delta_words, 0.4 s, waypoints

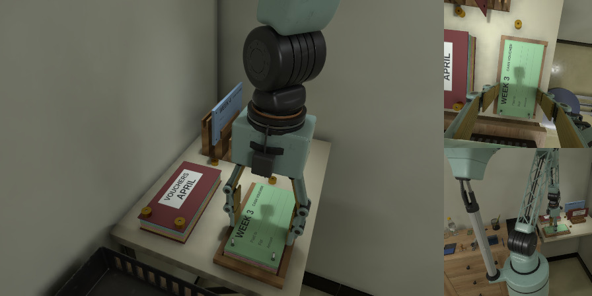R 86 459 401, 0 100 -1, 92 0 -40, 104. Camera 510, 0 57 83, 100 -1 0

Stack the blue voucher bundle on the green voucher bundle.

R down 2 tipaway 0 open 13
